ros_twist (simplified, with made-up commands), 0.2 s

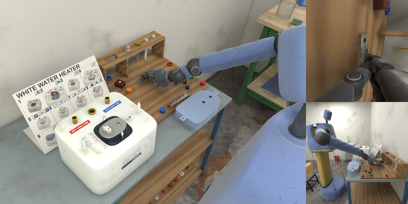R 921 -386 16, 79 5 -61, 61 3 79, 0, tips 0 29 172, 15 33 192, -15 34 192. Base. Camera -12 527 1113, 50 -52 -70, -67 -74 7

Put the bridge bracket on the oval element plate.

twist: {linear: {x: -0.087, y: -0.008, z: 0.013}, angular: {x: 0.00, y: 0.00, z: 0.00}}
gripper: {position: 0.000}
thumb: {thumb_x: 0.000, thumb_y: 0.000, thumb_z: 0.000}
index: {index_x: 0.000, index_y: 0.000, index_z: 0.000}
middle: {middle_x: 0.000, middle_y: 0.000, middle_z: 0.000}
cmd_vel: {linear: {x: 0.000, y: 0.000}, angular: {z: 0.00}}
